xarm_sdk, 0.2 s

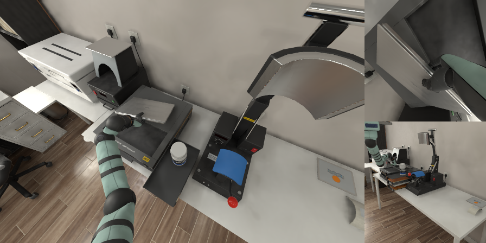R 536 469 246, 90 38 -21, -18 -12 -98, 16, tips 16 54 120, 24 86 125, 5 85 125, -14 83 122, -36 87 110. Base. Head 29 57. Camera 261 33 853, 47 26 -84, 48 -88 0
arm.set_servo_cartesian([536.5, 469.4, 246.4, -102.2, -2.3, -66.4])
arm.set_gripper_position(143)
arm.move_thumb(15.8, 54.3, 120.4)
arm.move_index(24.1, 86.0, 125.3)
arm.move_middle(5.0, 84.9, 125.0)
arm.move_ring(-14.0, 83.0, 121.6)
arm.move_little(-36.4, 86.9, 109.8)
base.move(0.0, 0.0, 0.0)
head.move(28.8, 57.4)

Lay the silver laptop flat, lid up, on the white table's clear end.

arm.set_servo_cartesian([546.3, 473.7, 274.1, -106.8, -2.2, -66.2])
arm.set_gripper_position(12)
arm.move_thumb(20.7, 79.0, 103.0)
arm.move_index(22.1, 63.2, 122.5)
arm.move_middle(5.0, 73.2, 123.0)
arm.move_ring(-14.1, 77.2, 121.3)
arm.move_little(-37.0, 86.6, 109.9)
base.move(0.1, 0.1, 0.0)
